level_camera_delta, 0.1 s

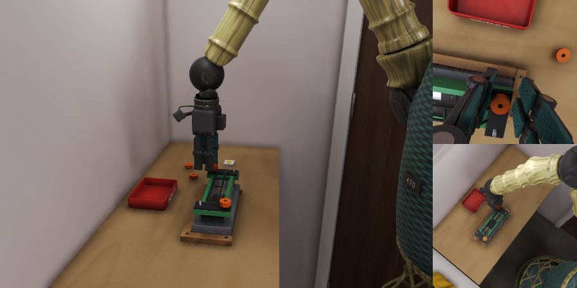R -24 381 933, -1 100 -1, 26 1 97, 32. Camera 1364, 0 34 94, 100 -1 0

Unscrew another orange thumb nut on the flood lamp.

R505499508500560500508
